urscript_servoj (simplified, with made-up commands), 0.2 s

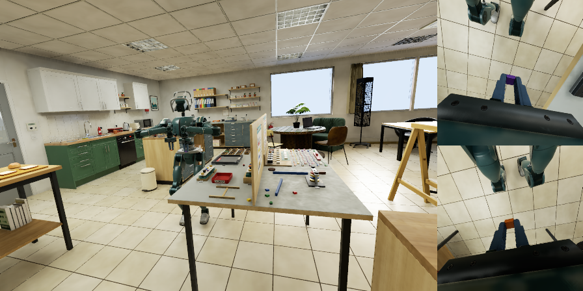R joints 81 28 -85 141 -94 97 113, 236 -74 122, 0 0 -100, 0 100 0, 18. L joints 78 42 -80 131 -95 97 87, 321 126 122, 0 0 -100, 1 100 0, 18. Torso joints 413. Base. Camera 1994 902 492, -95 -26 -19, -25 97 -7
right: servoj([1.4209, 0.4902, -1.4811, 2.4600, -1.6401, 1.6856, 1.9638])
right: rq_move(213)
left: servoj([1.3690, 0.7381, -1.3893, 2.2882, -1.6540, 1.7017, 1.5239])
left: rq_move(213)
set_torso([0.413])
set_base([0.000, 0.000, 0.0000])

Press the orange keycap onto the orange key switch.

right: servoj([1.4209, 0.4918, -1.4810, 2.4626, -1.6411, 1.6854, 1.9648])
right: rq_move(255)
left: servoj([1.3698, 0.7360, -1.3896, 2.2887, -1.6541, 1.7029, 1.5264])
left: rq_move(255)
set_base([0.019, 0.001, 0.0296])
